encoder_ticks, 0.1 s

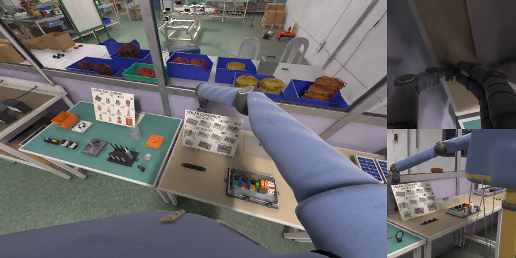R joints 78 -10 -121 37 -63 14 -15, 924 139 36, 1 0 -100, -93 36 -1, 19, tips 0 -21 175, 15 20 177, -15 21 177. Torso joints 845. Base. Camera 135 18 906, 62 16 -77, 24 -97 0
2941,1931,676,2464,1336,2212,1875,19,0,-21,175,15,20,177,-15,21,177,845,0,0,2048

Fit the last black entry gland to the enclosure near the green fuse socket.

2960,1969,707,2529,1321,2183,1924,4,0,-13,172,15,14,175,-15,12,175,845,0,0,2048
